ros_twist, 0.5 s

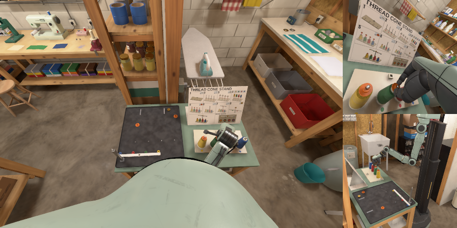R 533 -206 975, 3 -1 -100, 93 -37 3, 3, tips 19 40 148, 21 70 150, 8 54 76, -14 52 68. Base. Head 12 54. Camera 101 14 1747, 57 12 -81, 20 -98 0

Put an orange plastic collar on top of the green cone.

twist: {linear: {x: 0.000, y: -0.001, z: -0.015}, angular: {x: 0.00, y: 0.00, z: 0.00}}
gripper: {position: 0.000}
thumb: {thumb_x: 0.000, thumb_y: 0.000, thumb_z: 0.000}
index: {index_x: 0.000, index_y: 0.000, index_z: 0.000}
middle: {middle_x: 0.000, middle_y: 0.000, middle_z: 0.000}
ring: {ring_x: 0.000, ring_y: 0.000, ring_z: 0.000}
cmd_vel: {linear: {x: 0.000, y: 0.000}, angular: {z: 0.000}}
head: {pan: 0.00, tilt: 0.00}
